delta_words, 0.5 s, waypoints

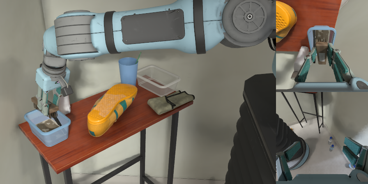R 728 632 854, -70 63 33, 45 4 89, 120. L -272 524 804, -27 94 22, -71 -4 -70, 32. Camera 660, 0 51 86, 100 0 0

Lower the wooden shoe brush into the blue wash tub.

R right 0 L down 37 tipaway 0 close 32
